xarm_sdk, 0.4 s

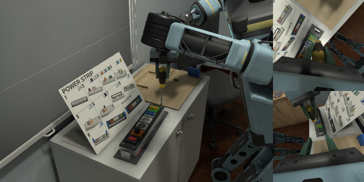R 359 -271 250, 21 76 -62, 96 -27 0, 46. L 384 -108 220, 1 -1 -100, -99 -11 -1, 33. Base. Camera 270 922 753, 19 -84 -51, -98 -21 -2
right.set_servo_cartesian([358.8, -271.4, 249.8, 179.7, -52.0, 74.7])
right.set_gripper_position(355)
left.set_servo_cartesian([383.9, -108.0, 219.6, -179.6, -0.5, -84.0])
left.set_gripper_position(257)
base.move(0.0, 0.0, 0.0)

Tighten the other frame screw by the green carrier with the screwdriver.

right.set_servo_cartesian([358.9, -271.1, 249.5, 179.7, -52.0, 74.7])
left.set_servo_cartesian([385.0, -107.4, 219.5, -179.9, -0.5, -34.7])
left.set_gripper_position(0)
base.move(0.0, 0.1, 0.0)
